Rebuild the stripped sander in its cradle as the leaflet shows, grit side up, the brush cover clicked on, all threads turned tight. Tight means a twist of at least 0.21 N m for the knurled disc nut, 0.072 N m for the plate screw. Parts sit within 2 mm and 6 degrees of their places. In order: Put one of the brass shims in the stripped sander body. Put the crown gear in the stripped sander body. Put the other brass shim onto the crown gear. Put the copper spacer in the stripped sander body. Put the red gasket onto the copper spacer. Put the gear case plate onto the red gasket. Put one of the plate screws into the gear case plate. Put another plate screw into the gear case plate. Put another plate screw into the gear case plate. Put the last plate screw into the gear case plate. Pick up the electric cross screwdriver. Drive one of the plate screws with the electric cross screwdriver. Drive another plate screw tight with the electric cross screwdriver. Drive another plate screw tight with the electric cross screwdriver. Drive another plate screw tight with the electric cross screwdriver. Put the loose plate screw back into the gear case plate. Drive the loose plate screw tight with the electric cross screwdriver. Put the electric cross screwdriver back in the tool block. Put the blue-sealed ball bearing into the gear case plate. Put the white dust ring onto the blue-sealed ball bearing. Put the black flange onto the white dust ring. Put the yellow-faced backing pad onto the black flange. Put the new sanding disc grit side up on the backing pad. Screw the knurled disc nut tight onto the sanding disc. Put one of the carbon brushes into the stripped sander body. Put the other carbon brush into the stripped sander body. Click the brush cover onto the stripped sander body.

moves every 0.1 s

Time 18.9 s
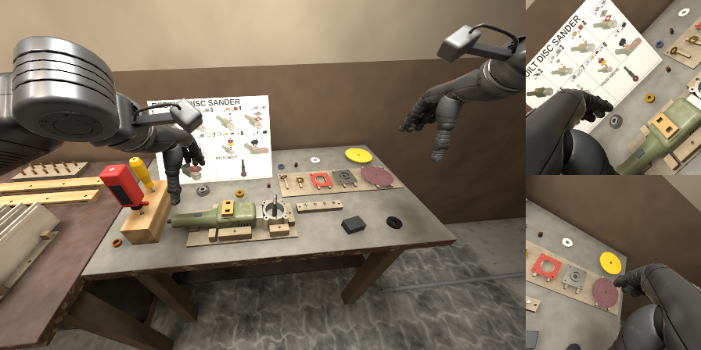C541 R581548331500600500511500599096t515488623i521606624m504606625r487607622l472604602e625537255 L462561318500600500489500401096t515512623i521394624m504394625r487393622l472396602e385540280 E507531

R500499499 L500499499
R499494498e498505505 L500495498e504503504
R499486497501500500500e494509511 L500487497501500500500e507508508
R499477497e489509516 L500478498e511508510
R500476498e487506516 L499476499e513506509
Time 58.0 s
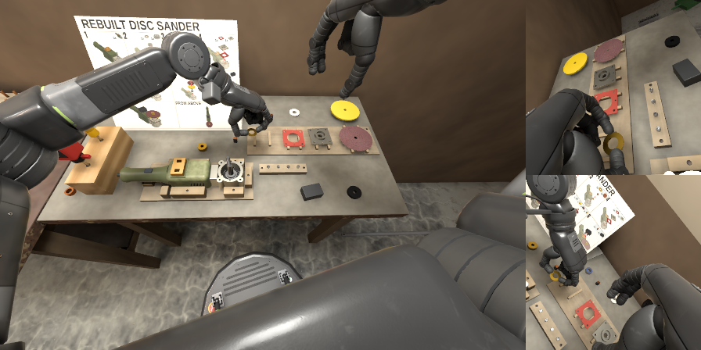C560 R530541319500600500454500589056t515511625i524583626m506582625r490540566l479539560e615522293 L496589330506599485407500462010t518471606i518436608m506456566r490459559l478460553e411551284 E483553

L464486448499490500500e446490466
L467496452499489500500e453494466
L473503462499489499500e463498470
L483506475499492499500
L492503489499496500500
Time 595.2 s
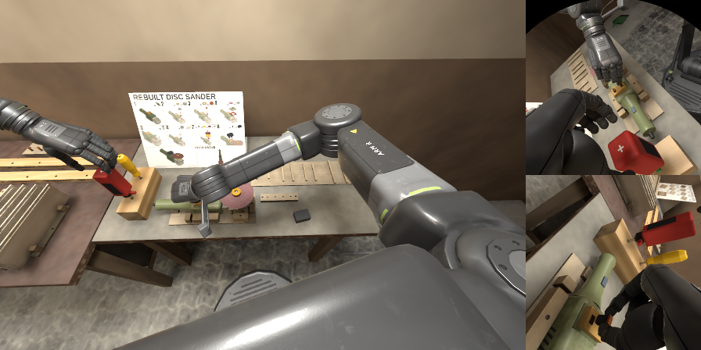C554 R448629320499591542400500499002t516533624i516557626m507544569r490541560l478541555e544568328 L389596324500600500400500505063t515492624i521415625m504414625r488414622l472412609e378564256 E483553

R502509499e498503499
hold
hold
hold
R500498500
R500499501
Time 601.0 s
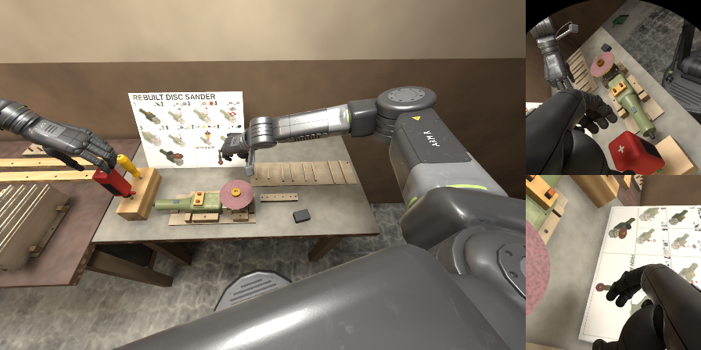C554 R482627359508594533403499526049t515515625i524579626m506579625r490540566l479539560e574558328 L388596323500600500400500505063t515492624i521415625m504414625r488414622l472412609e377564256 E483553

R555503482493524502500e543507485
R553505474493525503500
R551506470493526504500
R548508465493527504500
R545509463493526505500
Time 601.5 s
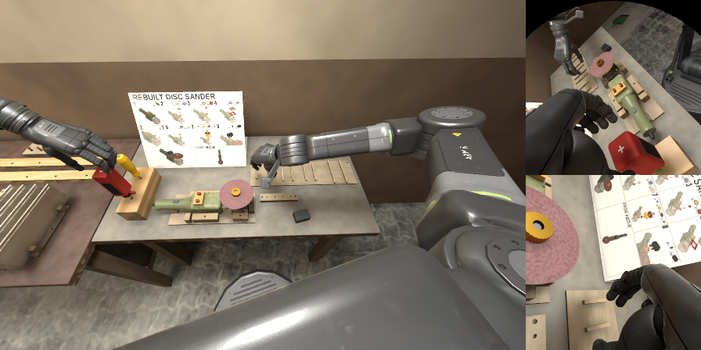C554 R506630346513598517423499563049t515515625i524579626m506579625r490540566l479539560e594562319 L388595324500600500400500505063t515492624i521415625m504414625r488414622l472412609e377564256 E483553

R544509460493527505500
R543510459494527506500e530508475
R542510457495527506500e528506475
R541511457495526507500
R541513457496526507500
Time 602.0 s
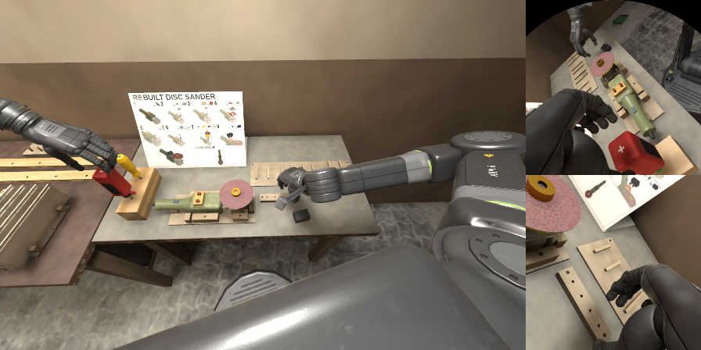C554 R526635326506600504457499590049t515515625i524579626m506579625r490540566l479539560e609567306 L388596324500600500400500505063t515492624i521415625m504414625r488414622l472412609e377564256 E483553

R539514459497525507500
R530517467498520505500
R520519478498513504500
R509514489499506502500
hold
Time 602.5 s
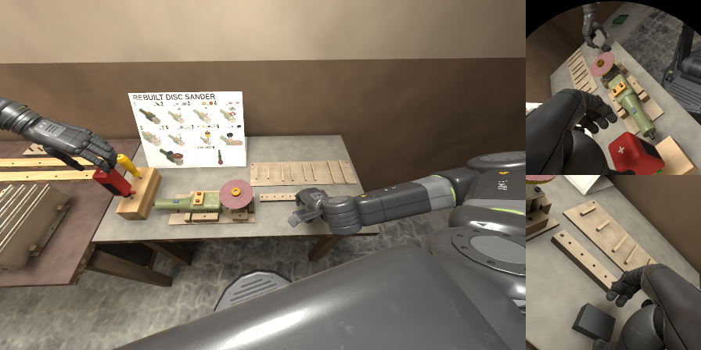C554 R536643314499600500480500598049t515515625i524579626m506579625r490540566l479539560e617570297 L388595324500600500400500505063t515492624i521415625m504414625r488414622l472412609e377564257 E483553

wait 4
R500500500
hold
hold
hold
R501513502
R502525503
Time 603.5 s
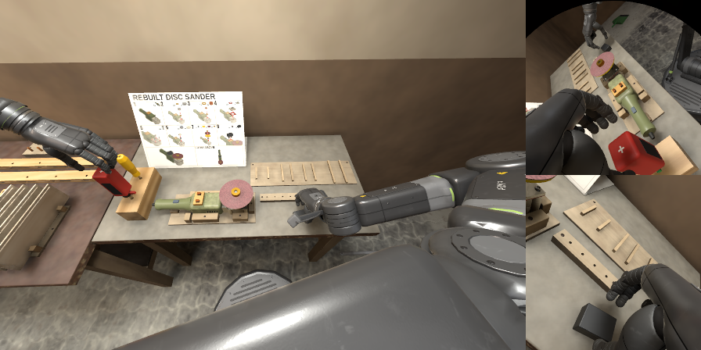C554 R536644315500600500480500598049t515515625i524579626m506579625r490540566l479539560e616571297 L388595324500600500400500505063t515492624i521415625m504414625r488414622l472412609e377564256 E483553

R502528502e493509504
R501519501e494507503
R500510500
hold
hold
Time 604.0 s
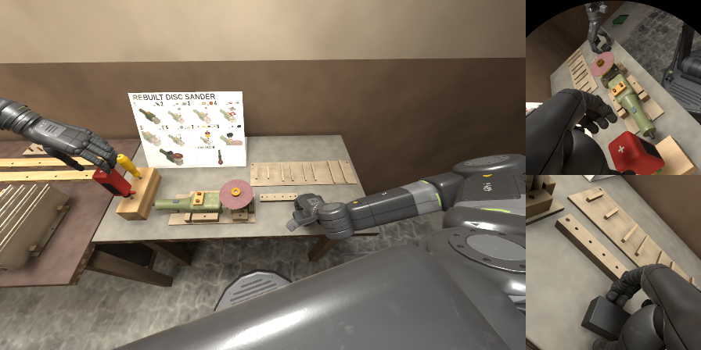C554 R536653315500600500480500598049t515515625i524579626m506579625r490540566l479539560e615574297 L388596324500600500400500505063t515492624i521415625m504414625r488414622l472412609e377564256 E483553

hold
Rt500503500i500497500m500497500
Rt500505500i500495500m500495500
Rt500505500i500495500m500495500
Rt500505500i500494500m500495500
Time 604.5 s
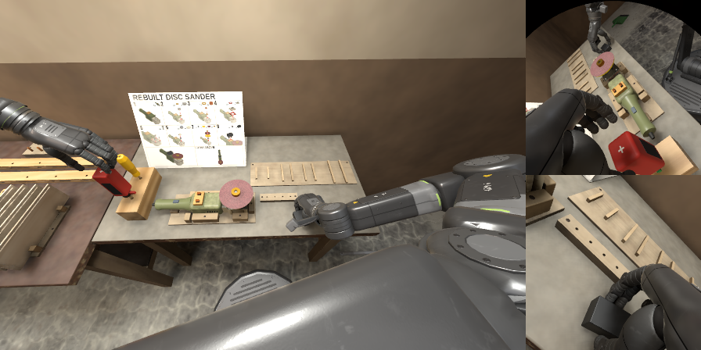C554 R536653315500600500480500598039t515519625i524574626m506574625r490540566l479539560e615574297 L388595324500600500400500505063t515492624i521415625m504414625r488414622l472412609e377564256 E483553

Rt500504500i500494500m500495500
Rt500504500i500494500m500495500
Rt500504500i500494500m500495500
Rt500505499i500497499m500498499
Rt501515497i499494498m500495498r500500498l500501498
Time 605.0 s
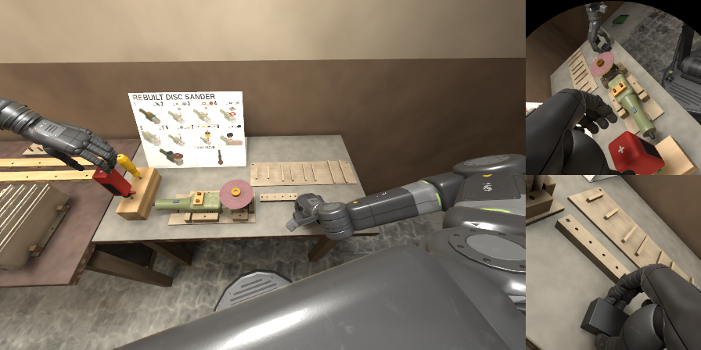C554 R536653315500600500480500598032t515521625i524569626m506570625r490540566l479539559e615574297 L388595324500600500400500505063t515492624i521415625m504414625r488414622l472412609e377564256 E483553

Rt502525493i498490497m500491496r500500497l500500497
Rt502526492i498487497m500489496r500500497l501500497
Rt502526492i499486496m499487496r500500497l501500497
Ri499485496r500500497
Rr500500497l500500498
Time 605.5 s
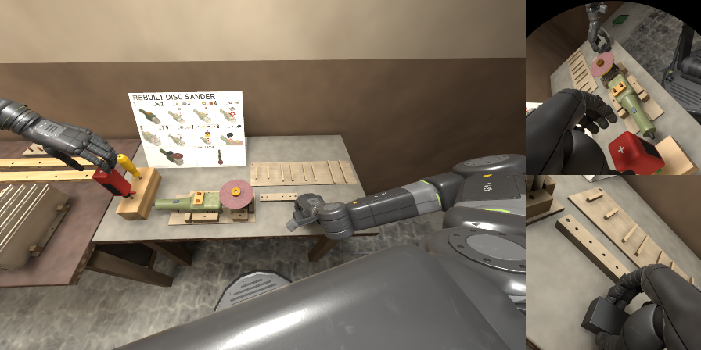C554 R536653315500600500480500598030t515524624i524568625m506569625r490540561l479539555e615574297 L388595324500600500400500505063t515492624i521415625m504414625r488414622l472412609e377564256 E483553

Rr500500497l500500498
hold
R500497500i498486496r500501497l500501498
R500493500
R497485500500498500500
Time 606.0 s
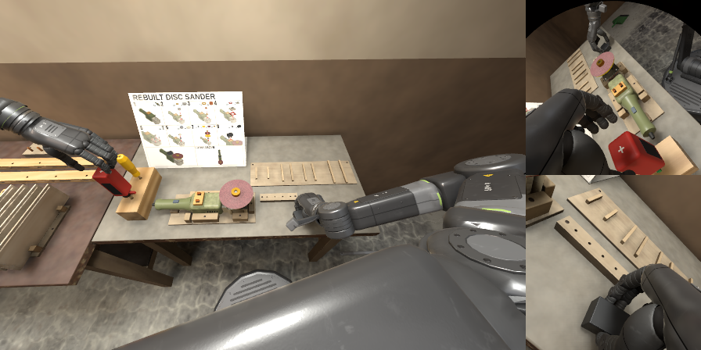C554 R536651315500600500480500598030t515523624i524568625m506569625r490541557l479540552e615573297 L388595324500600500400500505063t515492624i521415625m504414625r488414622l472412609e377564256 E483553

R490475500500494500500
R478467502500487500500r500501499l500501499
R466463503500479500500
R457462504500473500500e485487522
R453462504500471500500r499502499l500501500
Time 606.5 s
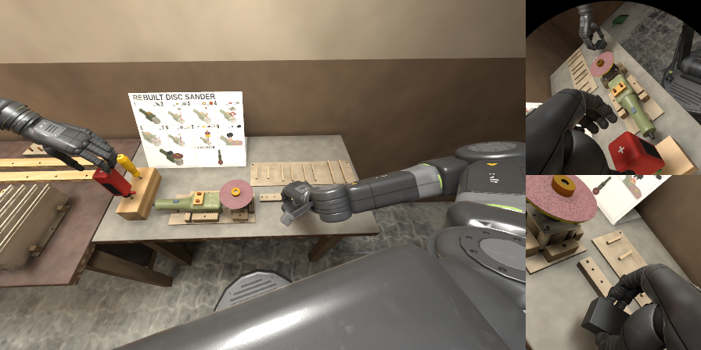C554 R523636317500600500453500588030t515523624i524568625m506569625r490542556l478541551e612569302 L388595324500600500400500505063t515492624i521415625m504414625r488414622l472412609e377564256 E483553

R453464504500471500500
R453466504500471501500
R452467504500471501500
R450468504500471501500e465479530
R448470504500472500500
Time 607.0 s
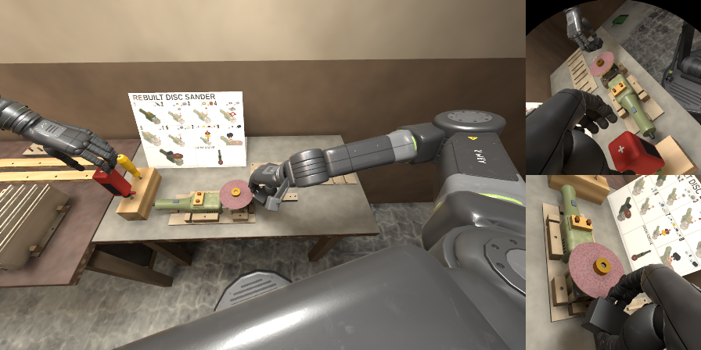C554 R499621319500600500417500556030t515523624i524568625m506569625r490543556l478542551e599562316 L388596324500600500400500505063t515492624i521415625m504414625r488414622l472412609e377564256 E483553

R446474505500472500500
R443479505500473501500
R441485505500475501500
R441491504500477501500
R441496504500479501500
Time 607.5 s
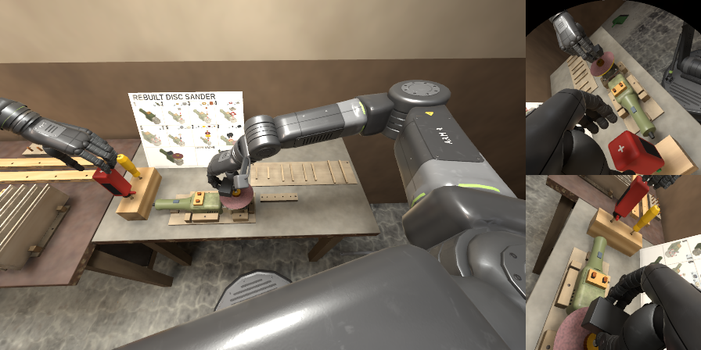C554 R472613321500600500402500518030t515523624i524568625m506569625r490543556l478542551e576554328 L388596324500600500400500505063t515492624i521415625m504414625r488414622l472412609e377564256 E483553

R441501505500482501500e440499511
R441507505500485501500e440503507
R449513505500489500500
R463520503
R480519502
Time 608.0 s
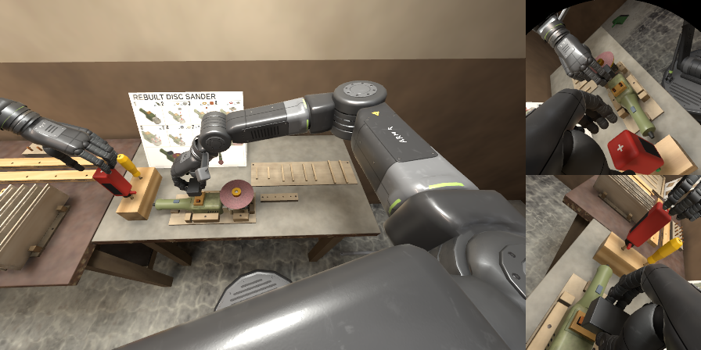C554 R449618324500600499400500499030t515523624i524568625m506569625r490543556l478542551e551556331 L389596324500600500400500505063t515492624i521415625m504414625r488414622l472412609e378564256 E483553

R493512500
hold
R502499499
R502499499500500501500
hold
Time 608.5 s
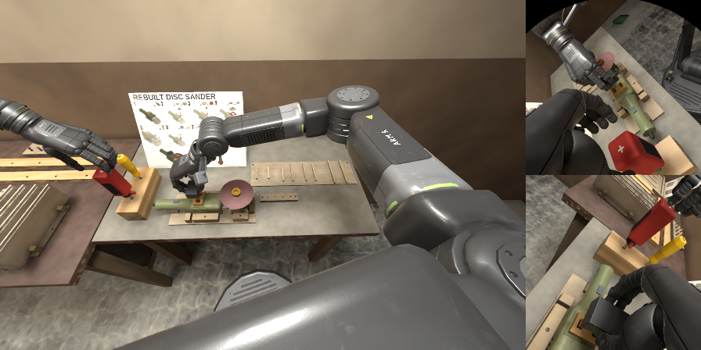C554 R447621324500600499400500499030t515523624i524568625m506569625r490543556l478542551e548559330 L389596324500600500400500505063t515492624i521415625m504414625r488414622l472412609e377564256 E483553

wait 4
R503498499
hold
hold
R501499500
hold
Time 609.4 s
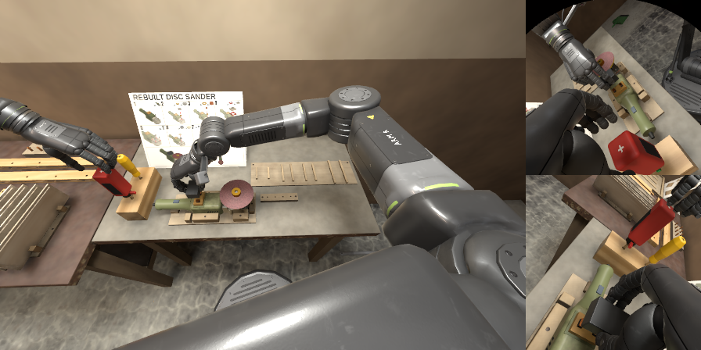C554 R447621324499600499400499499030t515523624i524568625m506569625r490543556l478542551e549559330 L389596324500600500400500505063t515492624i521415625m504414625r488414622l472412609e377564256 E483553

R501501499
R501511499501499500500
R501521498501498500500
R502524499500498500500
R502518499499499501500
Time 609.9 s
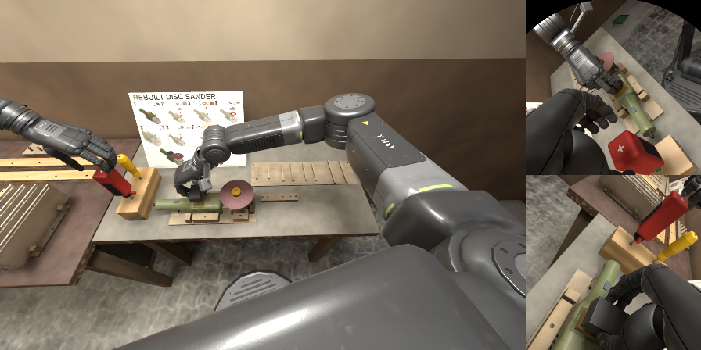C554 R447628324500600499400499497030t515523624i524568625m506569625r490543556l478542551e548563330 L389596324500600500400500505063t515492624i521415625m504414625r488414622l472412609e377564256 E483553

R505512502495499507500
R508508504492500513500e524521496
R509505506491501513500e524519496
R505503503494501509500
R501501499
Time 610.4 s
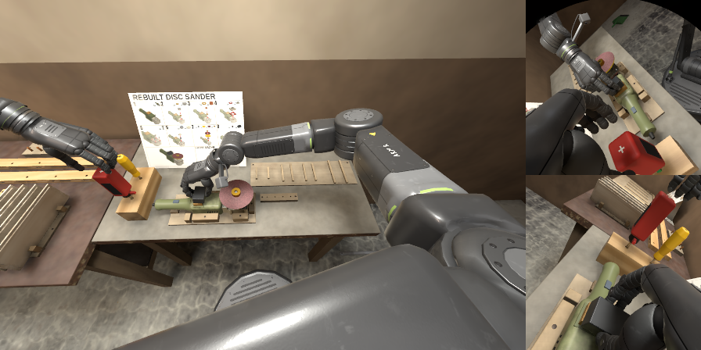C554 R449632325485598489401484498030t515523624i524568625m506569625r490543556l478542551e555570328 L388595324500600500400500505063t515492624i521415625m504414625r488414622l472412609e377564256 E483553

R497500496
R496499495500499501500
R497499495500499500500
R498499495502498498500
R497499495504497495500
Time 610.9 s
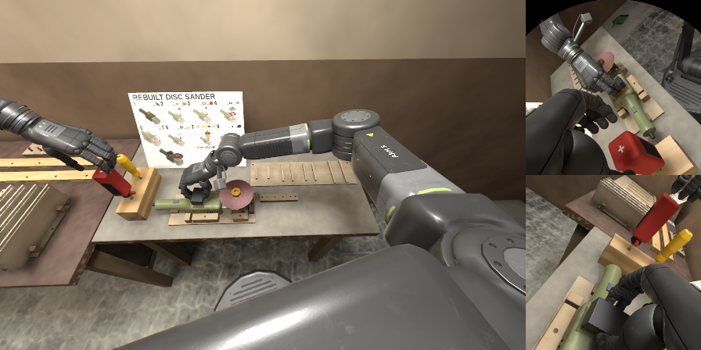C554 R447632324486599490401486497030t516522624i523568625m505568625r490543556l478542551e554571328 L388595323500600500400500505063t515492624i521415625m504414625r488414622l472412609e377564256 E483553

R497499496504500494500
R497499496504504494500
R498499496504502495500
R498499496504497495500
R498499497504498495500
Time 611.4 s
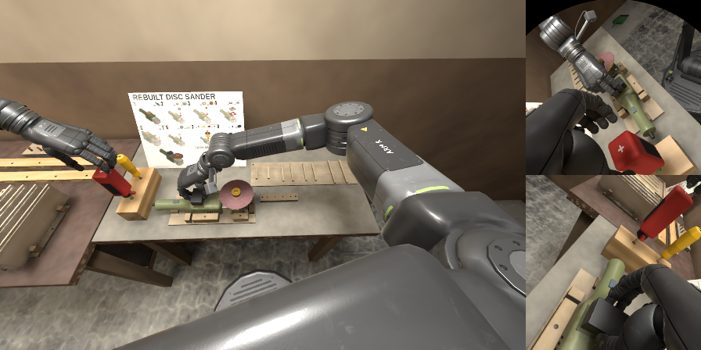C554 R447633323496600497400496496030t516522625i523567625m505567625r490543556l478542551e549567329 L388595323500600500400500505063t515492624i521415625m504414625r488414622l472412609e377564256 E483553

R499499497504503495500e489490501
R500499498502502497500t500527492m501490496
R501499499501498499500
R502500500
R502500500500499500500
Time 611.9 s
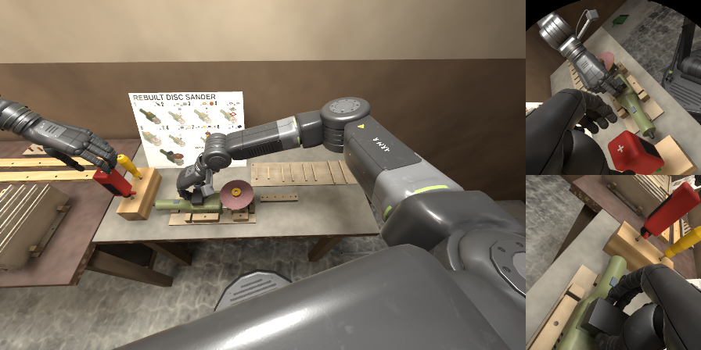C554 R447633324499600500400499496030t516522624i523567625m507568625r490543556l478542551e547565329 L388596324500600500400500505063t515492624i521415625m504414625r488414622l472412609e377565256 E483553

R502501500
hold
hold
hold
R502502499
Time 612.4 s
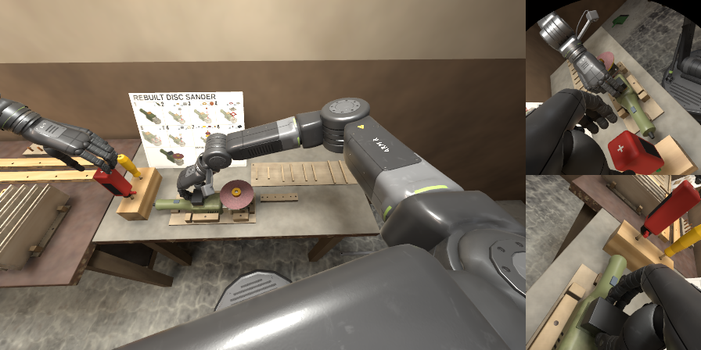C554 R447633324500600499400500497030t516522624i524568625m507568625r490543556l478542551e547565329 L389596324500600500400500505063t515492624i521415625m504414625r488414622l472412609e378565256 E483553

R502505499
R502507499
R502506499
R502506499
R502507499
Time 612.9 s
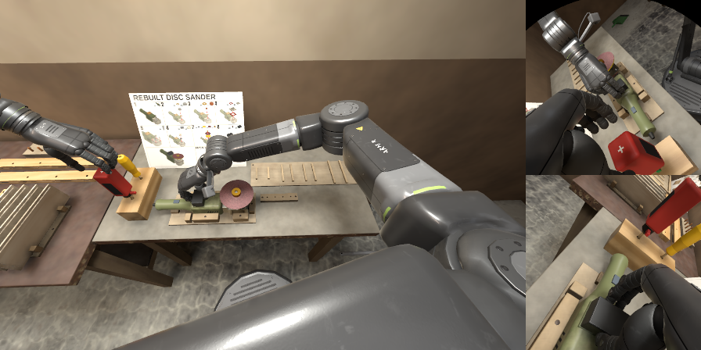C554 R447635324499600500400499497030t516523624i524568625m507568625r490543556l478542551e547566329 L388596324500600500400500505063t515492624i521415625m504414625r488414622l472412609e377565256 E483553

R502508499
R502509499
hold
Rt502527492
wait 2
R503502499500500500500
R503497499
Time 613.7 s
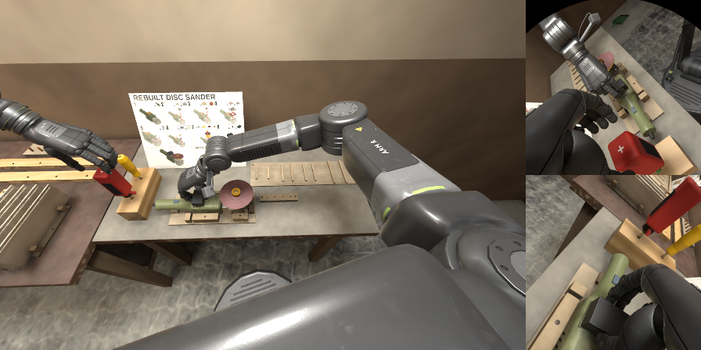C554 R447635324499600500400499497030t516522624i524567625m507568624r490543556l478542551e546566329 L388596324500600500400500505063t515492624i521415625m504414625r488414622l472412609e377565257 E483553

R502497499
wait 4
R501497499
hold
hold
Rt500514497i499493498m499494498
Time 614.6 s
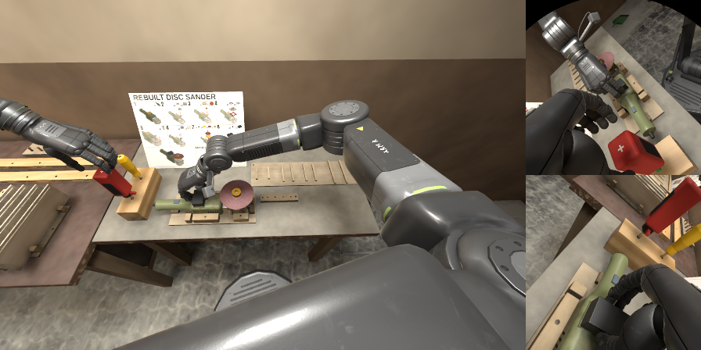C554 R447635324499600500400499497031t516522624i524568625m506569625r490543556l478542551e547566329 L389596324500600500400500505063t515492624i521415625m504414625r488414622l472412609e378564256 E483553

Rt500501500i500499500m500499500
R502497499t500499500i500501500m500501500
Rt500499500i500501500m500501500
Rt500498500i500502500m500502500
Rt500498500i500502500m500502500
Rt500494500i500507500m500507500r500498504l501498502
